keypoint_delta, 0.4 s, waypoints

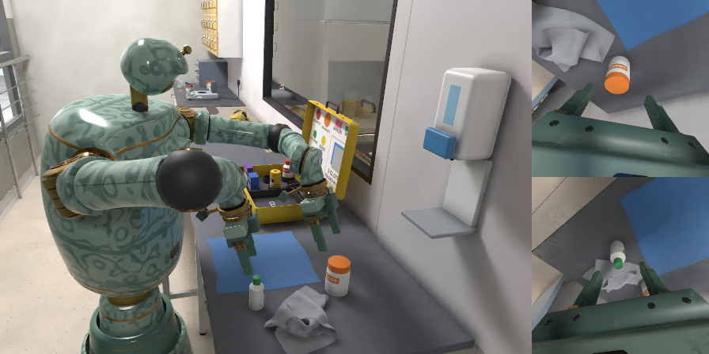R -23 532 775, 27 96 -2, 7 0 100, 65. L 178 516 859, 33 93 -18, 49 0 87, 89. Base. Camera 663, 1 38 93, 100 -3 0

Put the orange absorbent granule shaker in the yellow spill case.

R500510496500500501501500501 L503509496 B500500500
